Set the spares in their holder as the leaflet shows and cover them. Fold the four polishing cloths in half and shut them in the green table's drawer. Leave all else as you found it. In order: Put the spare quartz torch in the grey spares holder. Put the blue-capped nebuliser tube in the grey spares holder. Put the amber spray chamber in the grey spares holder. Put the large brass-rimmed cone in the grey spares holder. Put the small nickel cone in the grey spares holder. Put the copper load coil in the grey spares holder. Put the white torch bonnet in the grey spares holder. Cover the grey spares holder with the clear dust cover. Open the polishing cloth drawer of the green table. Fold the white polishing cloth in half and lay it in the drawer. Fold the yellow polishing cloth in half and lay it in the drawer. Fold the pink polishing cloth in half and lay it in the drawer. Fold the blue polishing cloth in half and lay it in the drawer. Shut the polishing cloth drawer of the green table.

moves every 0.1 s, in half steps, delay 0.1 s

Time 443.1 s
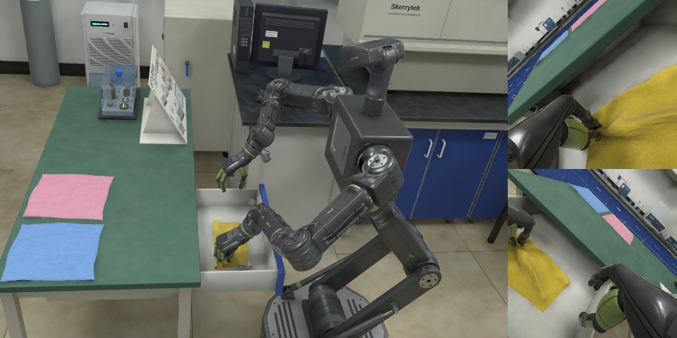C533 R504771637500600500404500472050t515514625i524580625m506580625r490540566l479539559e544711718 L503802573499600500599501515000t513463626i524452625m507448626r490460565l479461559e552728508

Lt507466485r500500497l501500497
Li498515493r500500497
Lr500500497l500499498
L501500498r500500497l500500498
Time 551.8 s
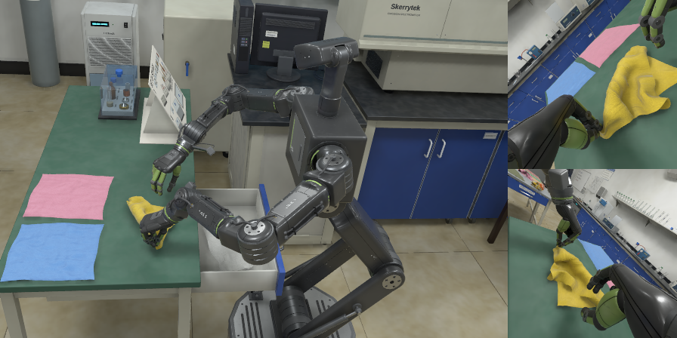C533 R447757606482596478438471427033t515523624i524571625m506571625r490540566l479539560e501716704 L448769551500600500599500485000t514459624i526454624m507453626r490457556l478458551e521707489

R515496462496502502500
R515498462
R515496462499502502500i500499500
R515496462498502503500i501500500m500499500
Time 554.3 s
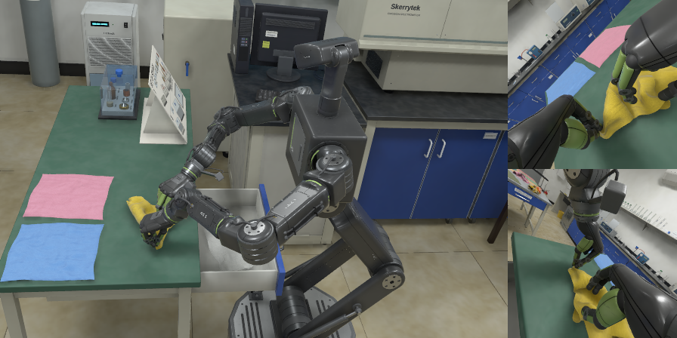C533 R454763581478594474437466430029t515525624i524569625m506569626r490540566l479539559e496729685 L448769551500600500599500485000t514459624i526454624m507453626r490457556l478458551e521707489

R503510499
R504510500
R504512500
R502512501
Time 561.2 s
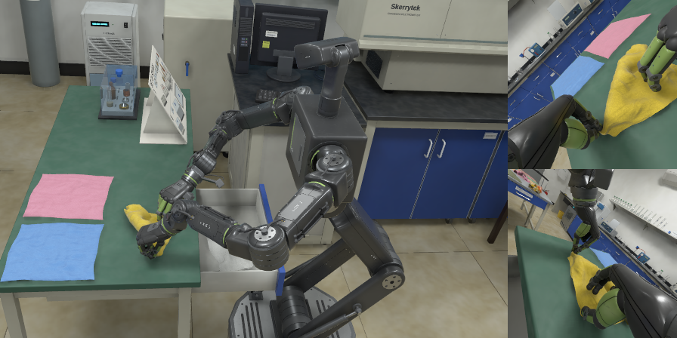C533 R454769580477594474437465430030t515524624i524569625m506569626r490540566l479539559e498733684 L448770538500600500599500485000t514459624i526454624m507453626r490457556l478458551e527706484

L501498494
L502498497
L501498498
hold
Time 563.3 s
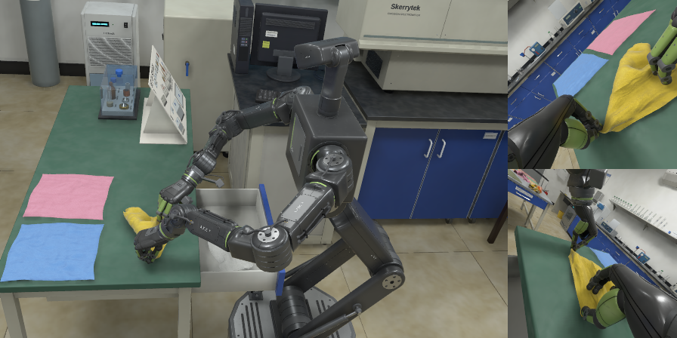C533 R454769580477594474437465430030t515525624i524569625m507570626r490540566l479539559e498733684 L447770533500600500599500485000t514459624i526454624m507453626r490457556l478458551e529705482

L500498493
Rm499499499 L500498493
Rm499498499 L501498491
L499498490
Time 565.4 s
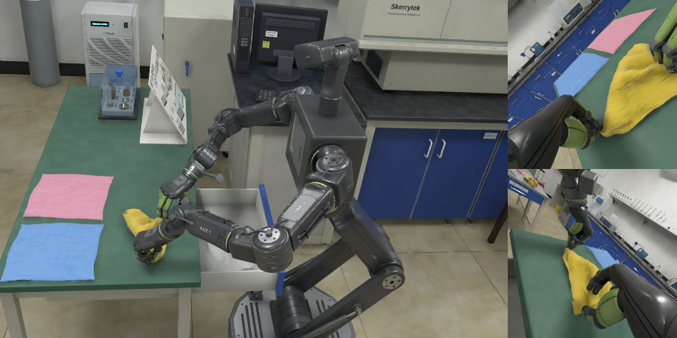C533 R454764582479595479433470432028t515525624i523569625m507569625r490540566l479539559e497731684 L447770532500600500599500485000t514459624i526454624m507453626r490457556l478458551e530705482

R499482518506512494500 L501498505
R500484521506512494500
R500484521506512494500 L502498504
R498486524506512494500 L502498504
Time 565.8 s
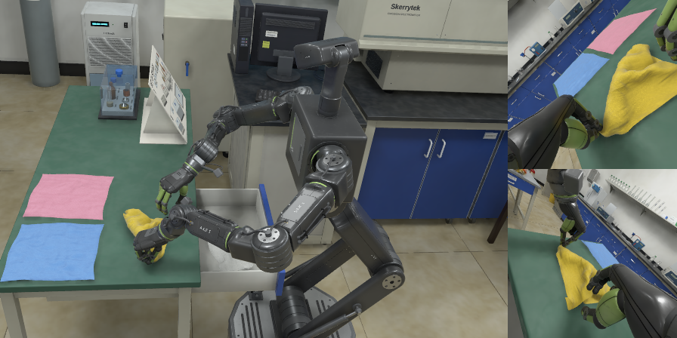C533 R454760586482597485426476438030t515524625i524569625m507569625r490540566l479539559e495728684 L447770533500600500599500485000t514459624i526454624m507453626r490457556l478458551e530706482

R498490524506512494500 L502498504498502499500
R498492524504514493500 L502498504
R499492522504512493500 L502496504
R500494521504510493500 L502496504
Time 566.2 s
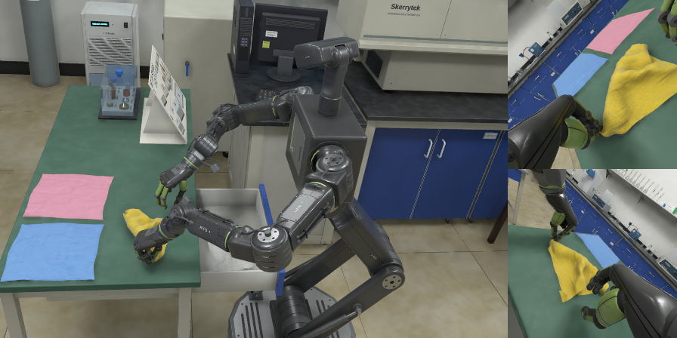C533 R453759591485598490419482445030t515524625i524569625m507569625r490540566l479539559e495727685 L447771533500600499599499484000t514458624i526454624m507453626r490457556l478458551e529705482

R500496516505508496500 L502498504
R499498513504506498500 L502498504
R500498507501504498500
hold
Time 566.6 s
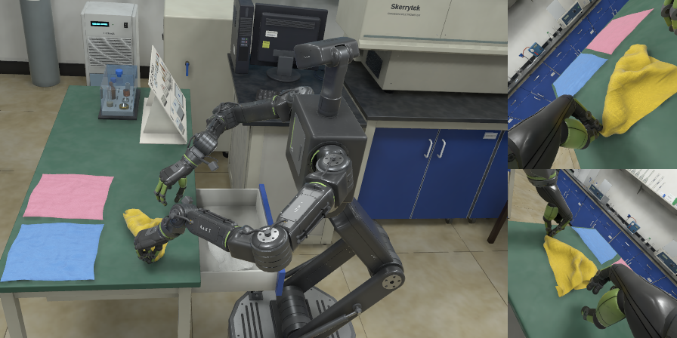C533 R453758594488599493415486449030t515524625i524569625m507569625r490540566l479539559e494726685 L447770534500600499599499484000t514458624i526454624m507453626r490457556l478458551e529706483

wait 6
L501498503
hold
hold
hold
hold
R501498498499500502500
R501498494
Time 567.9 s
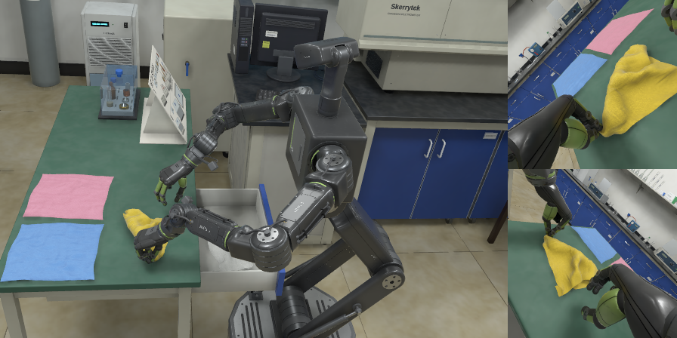C533 R453758594488599493415486449030t515524625i524569625m507569625r490540566l479539559e494726685 L447771534500600499599499484000t514458624i526454624m507453626r490457556l478458551e529706483

R503498488498500503500
R504498481497500505500e495500488
R506500478497500505500
R504500477497500505500
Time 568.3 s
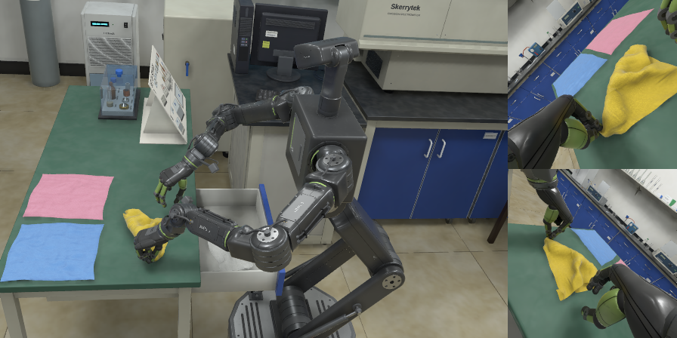C533 R453758591486599492415484449030t515524625i524569625m507569625r490540566l479539559e494726683 L447770534500600499599499484000t514458624i526454624m507453626r490457556l478458551e529706483

R505502475497500505500
R503502474497500505500
R502504476497500505500
R504506477497500505500
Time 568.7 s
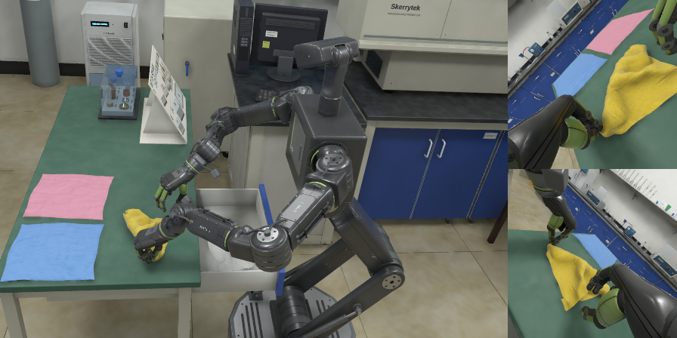C533 R454759586482598490416479450030t515524625i524569625m507569625r490540566l479539559e493728679 L447771534500600499599499484000t514458624i526454624m507453626r490457556l478458551e529706483

R504508477497500505500
R504510477497500505500
R505512480
R504514481498500503500
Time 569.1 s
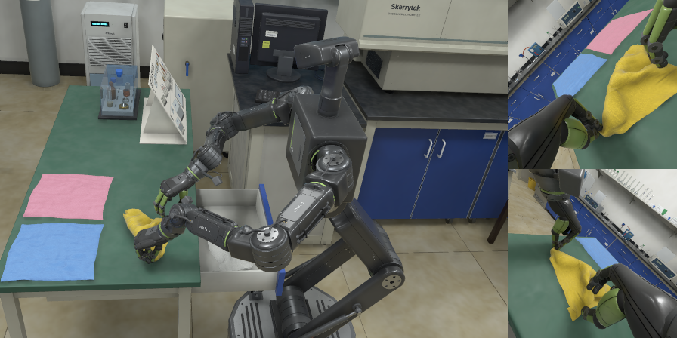C533 R454761580479597488417475450030t515524625i524569625m507569625r490540566l479539559e494731675 L447771534500600499599499484000t514458624i526454624m507453626r490457556l478458551e529706483

R504518486
R502522492
R502520497
R503516499
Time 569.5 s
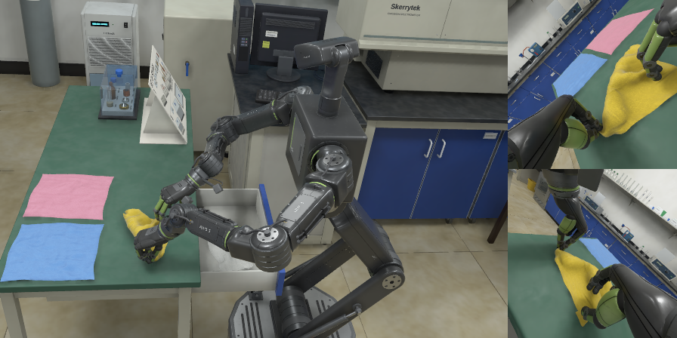C533 R454765577477597487417474450030t515524625i524569625m507569625r490540566l479539559e495734672 L447771534500600499599499484000t514458624i526454624m507453626r490457556l478458551e529706483

R502514501
R502510501
hold
hold
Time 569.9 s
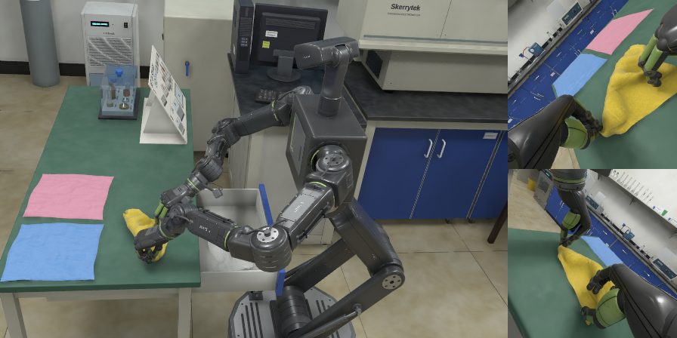C533 R454769576477597487417474450030t515524625i524569625m507569625r490540566l479539559e496736671 L447771534500600499599499484000t514458624i526454624m507453626r490457556l478458551e529706483

hold
R501498503
hold
R501500503
hold
R502500501
hold
hold
R501502503
hold
R502498501
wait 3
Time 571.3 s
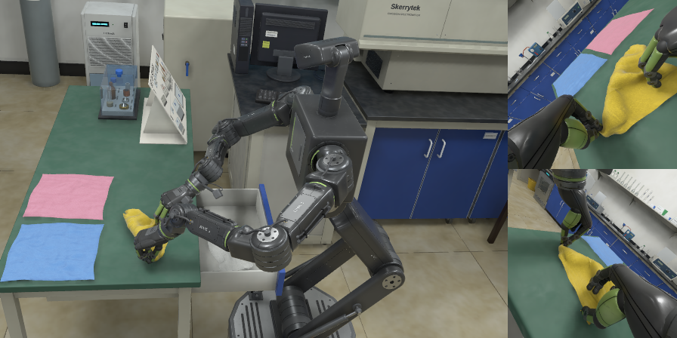C533 R454769576478597487417474450030t515524625i524569625m507569625r490540566l479539559e496736671 L447771534500600499599499484000t514458624i526454624m507453626r490457556l478458551e529706483

Rt500500499
hold
R501498503
R501498503
R502500504
Rt500500501
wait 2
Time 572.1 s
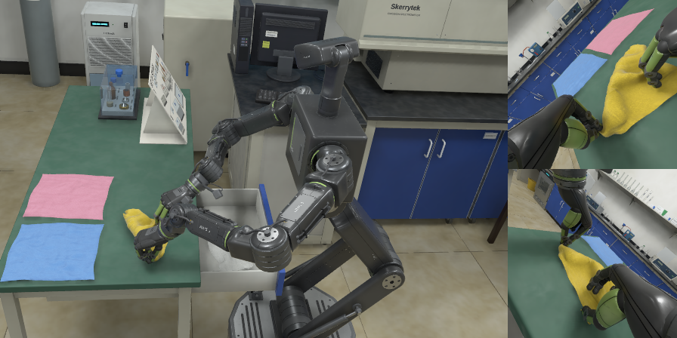C533 R454770576477597487417474450029t515525624i524569625m507569625r490540566l479539559e496736671 L447771534500600499599499484000t514458624i526454624m507453626r490457556l478458551e529706483

hold
Rt500498500
L502498501
L501498498
L500498496
Rt500497501 L500496496
L499496495
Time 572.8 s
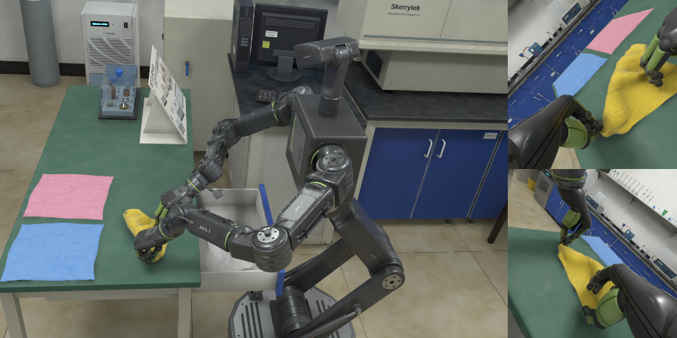C533 R454769576477597487417474450029t515525624i524569625m507569625r490540566l479539559e496736671 L447771533500600499599499484000t514458624i526454624m507453626r490457556l478458551e529705483

Rt499497501 L500496493
L501498491
R502500501 L501498491
L498498492
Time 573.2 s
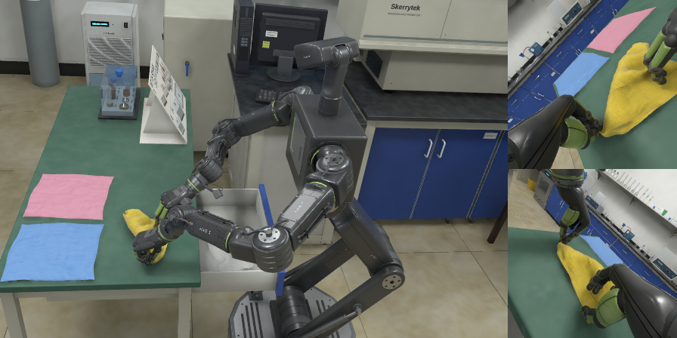C533 R454769576477597487417474450029t515525625i524569625m507569625r490540566l479539559e496736671 L446770531500600499599500484000t514458624i526454624m507453626r490457556l478458551e530705482

L498498492
Rt500496500 L500496493
L501496491
L501498491
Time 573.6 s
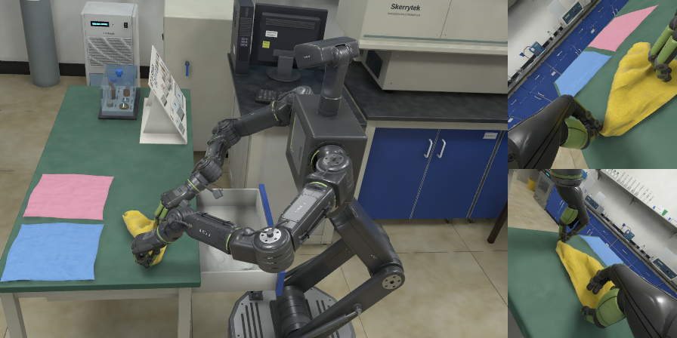C533 R454769576477597487417474450029t515525625i524569625m507570625r490540566l479539559e496736671 L446771529500600499599499484000t514458624i526454624m507453626r490457556l478458551e530705482

L500498493
L500498493
L500496493
L500496493
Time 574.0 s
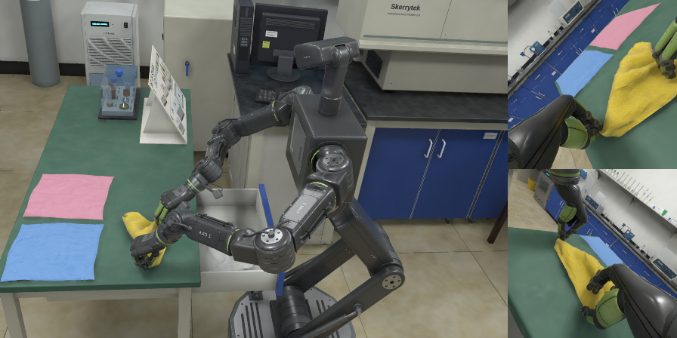C533 R454769576477597487417474450030t515525624i524569625m507570625r490540566l479539559e496736671 L446771527500600500599499484000t514458624i526454624m507453626r490457556l478458551e531705481

L498496492
L499498490502498501500
L501498491
L501498494
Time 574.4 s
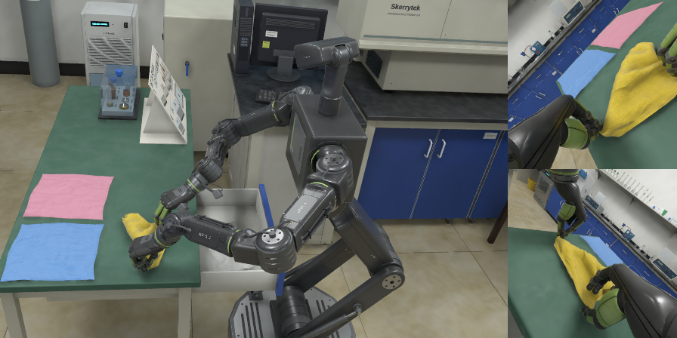C533 R454769576477597487417474450030t515525624i524569625m507570625r490540566l479539559e496736671 L445770525500600500599500484000t514458624i526454624m507453626r490457556l478458551e532705481

L500498496
Rt500496501 L499498497
L499498497
hold
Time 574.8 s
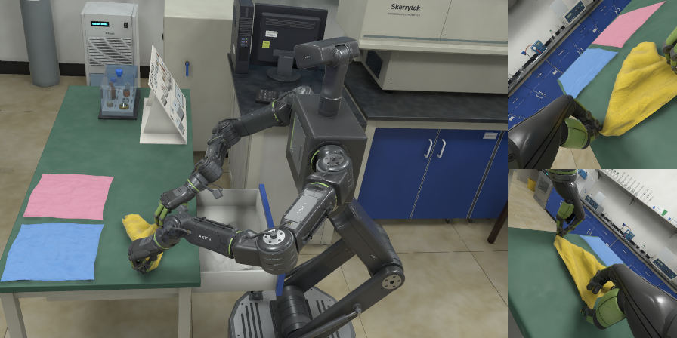C533 R454769576477597487417474450029t515525624i524569625m507570625r490540566l479539559e496736671 L445771523500600500599500485000t514458624i526454624m507453626r490457556l478458551e532705480

L502496501
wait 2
R502496504t500499500i500501500
R503494502t500500499
R503488502501502498500t500507499i500498500m500497499r500500499l500500499
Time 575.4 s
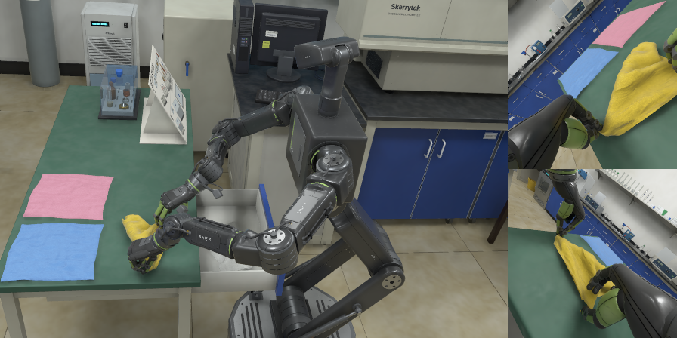C533 R454769576478597487417474450030t515524625i524569625m507570625r490540566l479539559e496736671 L445770523500600500599500485000t514458624i526454624m507453626r490457556l478458551e532705480

R504480505t501515497i499494499m500494498r500500497l500500498
R503476506500504496500t502522494i499490498m499490497l501500497
R502478508502506492500t502520493i499489497m499490497r500500497
R500480512504506493500t499493502i501503501m500503501r500500502l500500502
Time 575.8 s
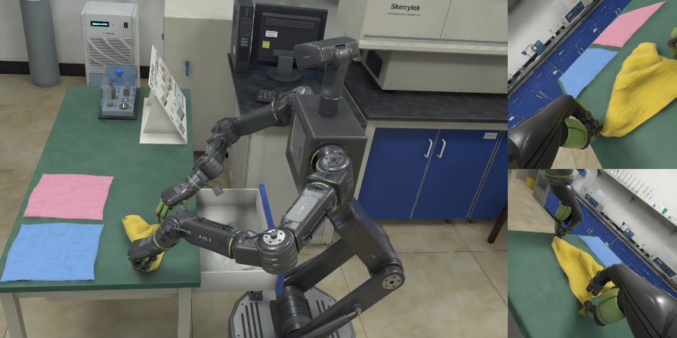C533 R455767577479597488416475451015t516535623i523565624m506565624r490540564l479539558e495735671 L445770523500600500599500485000t514458624i526454624m507453626r490457556l478458551e533705480

R500480516505506491500t498483505i501506502m501506503r500500502l500500502
R498482520505506491500
R497486521505504491500i500501501m500501501r500500502l500500501
R497490521503504490500t500498501
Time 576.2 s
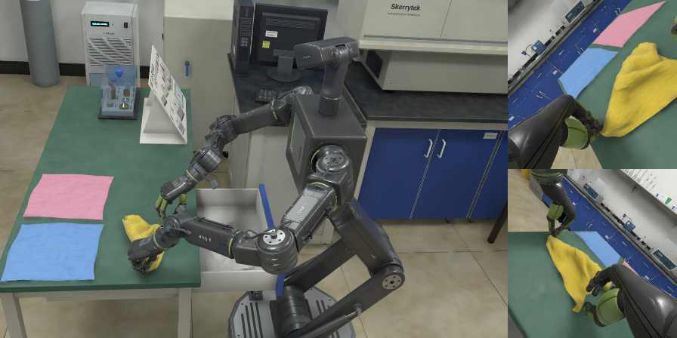C533 R455762580485599492412483455019t515531623i524565625m507565625r490540565l479539559e493732671 L445770523500600500599500485000t514458624i526454624m507453626r490457556l478458551e533705480

R499492522503506490500t500501500i500501500
R499494522505504491500t500500501i500499500m500499500
R499494518505504491500
R499496513
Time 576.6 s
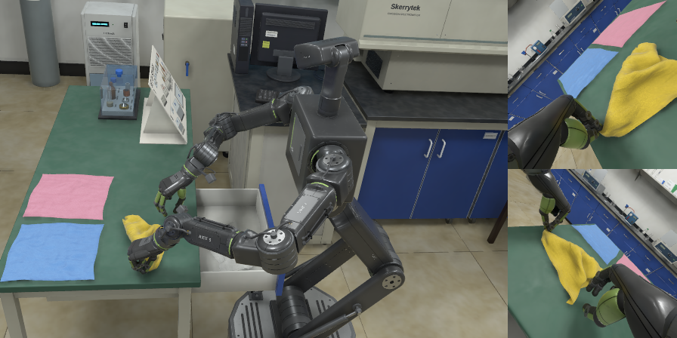C533 R454761585492600496410491458021t515529624i524566625m506565625r490540566l479539559e492730672 L445770523500600500599500485000t514458624i526454624m507453626r490457556l478458551e533705480

R499498509502502497500
R500498507
hold
hold
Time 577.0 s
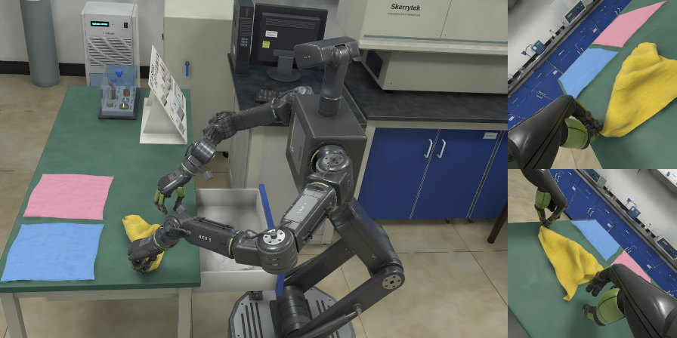C533 R454761587495600498409495459021t515529625i523565625m506564625r490540566l479539559e492729673 L445770523500600500599500485000t514458624i526454624m507453626r490457556l478458551e533705480

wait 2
R501498498
R500498493499502502500
R498498487498504503500
R497500485498506503500m500501500
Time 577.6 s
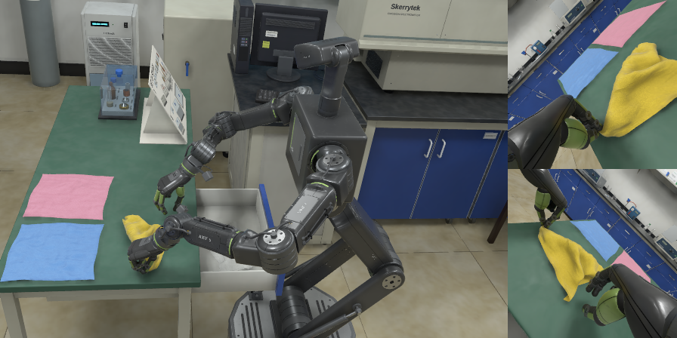C533 R454761586495600497409494460021t515529625i523565625m506564625r490540566l479539559e492729672 L445770523500600500599500485000t514458624i526454624m507453626r490457556l478458551e533705480

R497500482499508506500
R496500479499508506500i500501500e495500474
R495500476499508506500e495500474
R494502478499508506500t500499499e497502473
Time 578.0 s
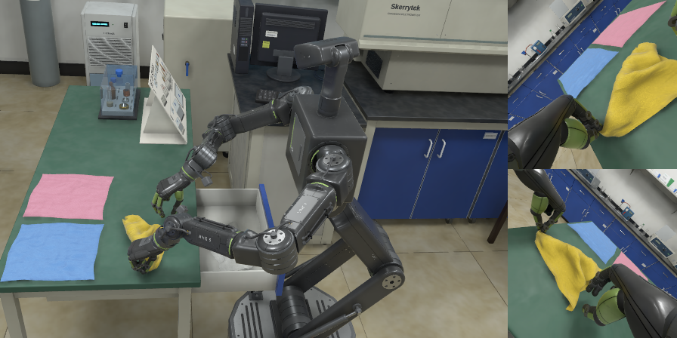C533 R452761581491600497407490464021t515529625i523565625m506565625r490540566l479539559e491730667 L445770523500600500599500485000t514458624i526454624m507453626r490457556l478458551e533705480

R496504479497508505500
R497506477497508505500i500501500m500501500
R499508478497506505500
R499512481498504503500
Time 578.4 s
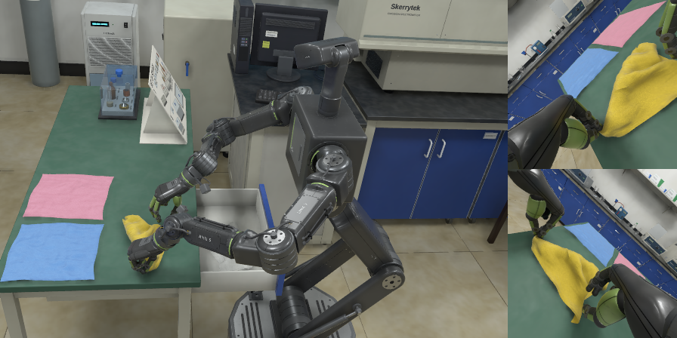C533 R451763576487599496405486470022t515528624i523566625m506565625r490540566l479539559e491731661 L445770523500600500599500485000t514458624i526454624m507453626r490457556l478458551e533705480

R501516487
R502520489
R503520495
R503518499
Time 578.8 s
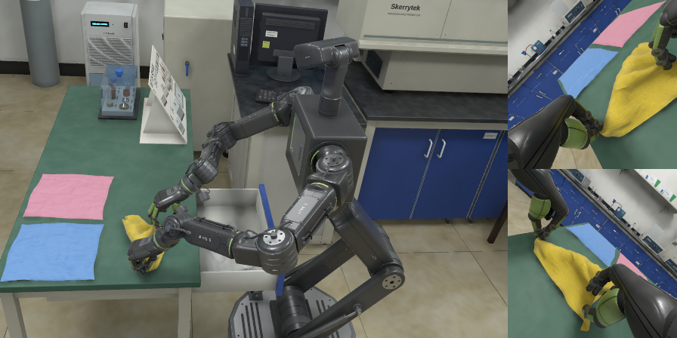C533 R450766572485599495405485472023t515528624i524566625m506566625r490540566l479539559e492733657 L445770523500600500599500485000t514458624i526454624m507453626r490457556l478458551e533705480

R502512501
R502508501
hold
hold
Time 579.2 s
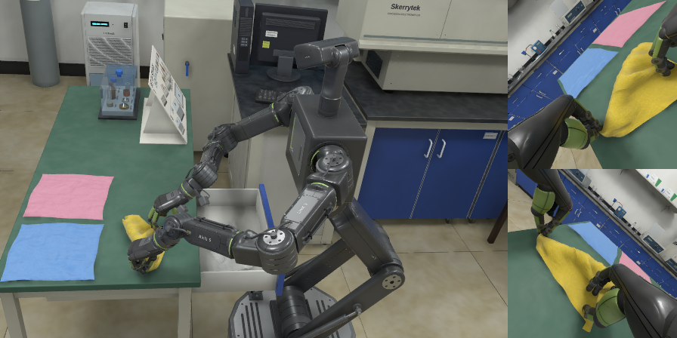C533 R450770572485599495405485472023t515528624i524566625m506566625r490540566l479539559e493735657 L445770523500600500599500485000t514458624i526454624m507453626r490457556l478458551e532705480

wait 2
R503500502
R508502502
R511502504
R511500504
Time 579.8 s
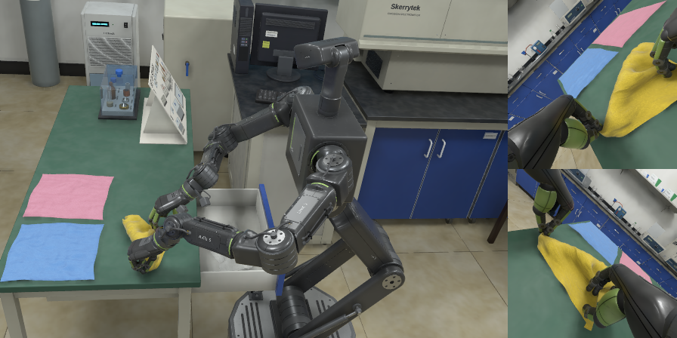C533 R451770572485599495405485472022t514529624i524566625m506566625r490540566l479539559e493735657 L445770523500600500599500485000t514458624i526454624m507453626r490457556l478458551e532705480

R511500504t501498501
R512500503t501497501
R512500503t501496501
R512502503
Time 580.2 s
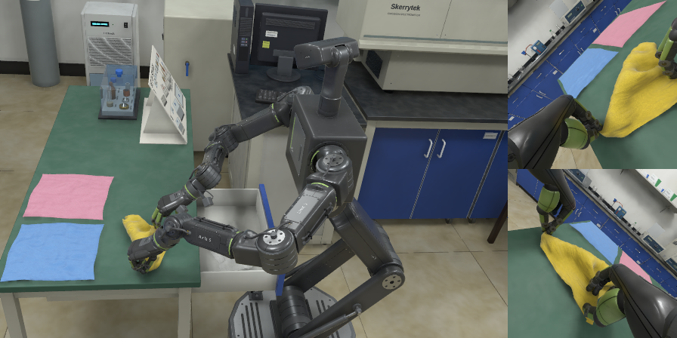C533 R453770572485599495405485472021t515530624i524566625m506566625r490540566l479539559e494736658 L445770523500600500599500485000t514458624i526454624m507453626r490457556l478458551e532705480

R513502505t500494502
R513500505
R513502505t500492502
R514502504
